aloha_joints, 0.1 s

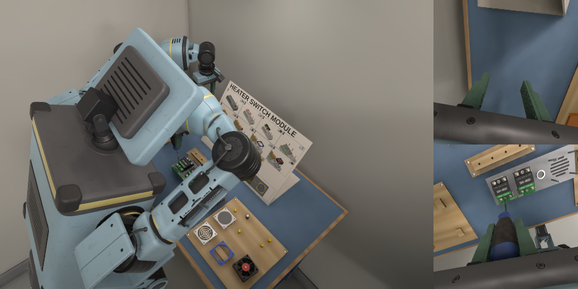R joints 145 3 -93 104 -58 82 97, 327 67 209, -5 0 -100, 0 -100 0, 29. L joints 124 43 -95 75 96 -92 122, 601 317 126, 1 0 -100, -100 0 -1, 51. Torso joints 415. Base. Camera 79 -553 973, 36 53 -76, 85 -53 4
[2.173, 0.745, -1.664, 1.309, 1.676, -1.603, 2.127, 0.46, 2.537, 0.055, -1.627, 1.809, -1.020, 1.423, 1.698, 0.26, 0.415, 0.000, 0.000, 0.000]

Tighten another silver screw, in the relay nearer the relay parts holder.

[2.171, 0.744, -1.664, 1.308, 1.676, -1.602, 2.127, 0.46, 2.471, 0.047, -1.568, 1.801, -1.075, 1.509, 1.220, 0.00, 0.416, 0.000, 0.000, 0.000]
